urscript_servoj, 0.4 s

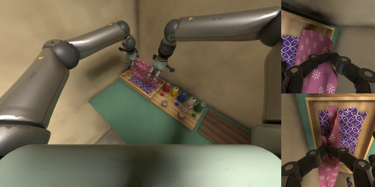R joints 112 25 -116 95 -63 4 18, 621 -116 994, 27 5 -96, -76 62 -19, 0, tips 0 -10 144, 23 77 145, 0 5 145, -23 77 145. L joints 90 12 -91 60 -65 -20 -72, 772 56 983, 51 -4 -86, 77 -42 48, 0, tips 0 11 143, 23 -78 145, 0 -4 144, -23 -78 145. Torso joints 743. Base. Head 0 56. Camera 125 0 1459, 56 0 -83, 0 -100 0
servoj([1.9509, 0.4323, -2.0318, 1.6632, -1.1021, 0.0711, 0.3200]) # right
rq_move(255) # right
set_thumb([0.000, -0.010, 0.144]) # right
set_index([0.023, 0.077, 0.145]) # right
set_middle([0.000, 0.005, 0.145]) # right
set_ring([-0.023, 0.077, 0.145]) # right
servoj([1.5736, 0.2068, -1.5941, 1.0430, -1.1380, -0.3493, -1.2566]) # left
rq_move(255) # left
set_thumb([0.000, 0.011, 0.143]) # left
set_index([0.023, -0.078, 0.145]) # left
set_middle([0.000, -0.004, 0.144]) # left
set_ring([-0.023, -0.078, 0.145]) # left
set_torso([0.743])
set_base([0.000, 0.000, 0.0000])
set_head([0.0008, 0.9769])

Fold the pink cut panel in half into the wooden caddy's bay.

servoj([1.9420, 0.4245, -2.0294, 1.6644, -1.1039, 0.0716, 0.3291]) # right
rq_move(254) # right
set_thumb([0.000, 0.003, 0.138]) # right
set_middle([0.000, -0.014, 0.135]) # right
set_ring([-0.023, 0.078, 0.144]) # right
servoj([1.5665, 0.2074, -1.5879, 1.0347, -1.1521, -0.3456, -1.2351]) # left
set_thumb([0.000, 0.000, 0.138]) # left
set_index([0.023, -0.078, 0.146]) # left
set_middle([0.000, 0.013, 0.135]) # left
